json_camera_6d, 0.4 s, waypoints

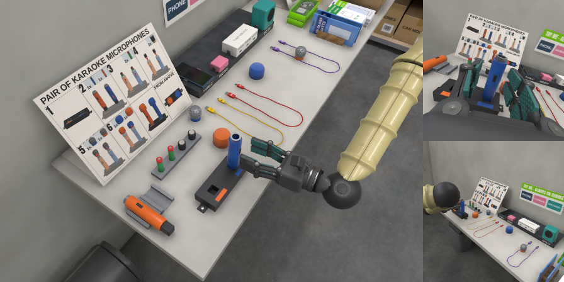R 105 35 835, -85 -35 39, 52 -67 54, 52. Base. Camera 815, 1 -62 -79
{"arm": {"position": [0.105, 0.035, 0.835], "rotation": [-0.077, -0.661, -0.747, 0.518, -0.666, 0.536], "gripper": 0.052}, "base": [0.000, 0.000, 0.000]}

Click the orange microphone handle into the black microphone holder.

{"arm": {"position": [0.072, -0.010, 0.756], "rotation": [-0.323, -0.737, -0.594, 0.527, -0.661, 0.534], "gripper": 0.048}, "base": [0.000, 0.000, 0.000]}
